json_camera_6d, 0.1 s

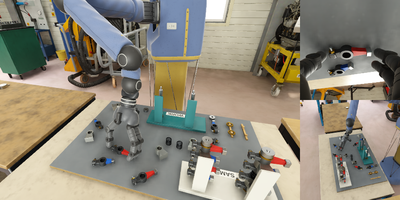R -118 194 627, -18 98 13, 84 22 -50, 103, tips 0 -64 177, 15 61 178, -15 61 178. Base. Camera 525, -1 -86 -51
{"arm": {"position": [-0.118, 0.194, 0.627], "rotation": [0.515, -0.018, 0.857, 0.838, 0.220, -0.499], "gripper": 0.103, "thumb": [0.000, -0.064, 0.177], "index": [0.015, 0.061, 0.178], "middle": [-0.015, 0.061, 0.178]}, "base": [0.000, 0.000, 0.000]}

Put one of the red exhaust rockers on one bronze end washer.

{"arm": {"position": [-0.118, 0.194, 0.627], "rotation": [0.515, -0.017, 0.857, 0.839, 0.219, -0.499], "gripper": 0.102, "thumb": [0.000, -0.061, 0.177], "index": [0.015, 0.060, 0.178], "middle": [-0.015, 0.060, 0.178]}, "base": [0.000, 0.000, 0.000]}
